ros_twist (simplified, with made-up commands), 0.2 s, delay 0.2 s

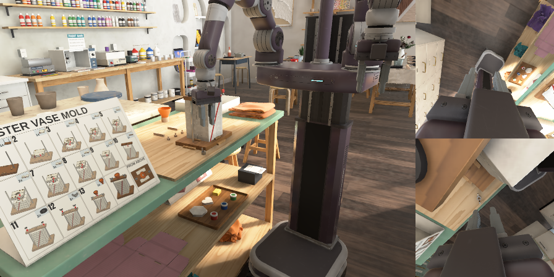R 445 -208 998, -2 0 -100, -90 45 1, 25. L 341 290 1155, -1 -1 -100, 35 -94 0, 42. Base. Camera 1225 486 1307, -70 -63 -34, -66 75 -3

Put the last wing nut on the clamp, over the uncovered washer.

right_twist: {linear: {x: 0.018, y: -0.010, z: -0.134}, angular: {x: 0.00, y: 0.00, z: -0.03}}
right_gripper: {position: 0.025}
left_twist: {linear: {x: 0.000, y: 0.000, z: 0.000}, angular: {x: 0.00, y: 0.00, z: 0.00}}
left_gripper: {position: 0.042}
cmd_vel: {linear: {x: 0.000, y: 0.000}, angular: {z: 0.00}}
